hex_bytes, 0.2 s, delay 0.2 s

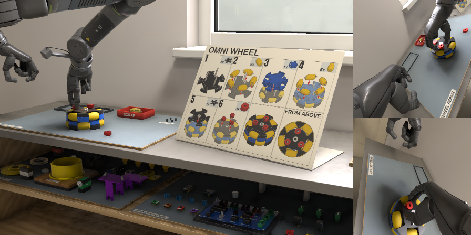R -320 278 1435, 0 100 0, -34 0 94, 31, tips 15 24 124, 24 70 125, 6 70 125, -10 40 66, -21 39 60. L -514 225 1517, 0 100 -1, -85 -1 -53, 14, tips 17 -27 106, 17 -67 108, 6 -44 74, -10 -40 66, -21 -39 60. Base. Camera 361, 0 22 98, 100 1 0

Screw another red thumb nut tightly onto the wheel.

80280A7FD8027FD811C6F8008268008007E68008007DA800800800800800800800800800800800800800DC0800800800800800800800800800800800800800800800800800800
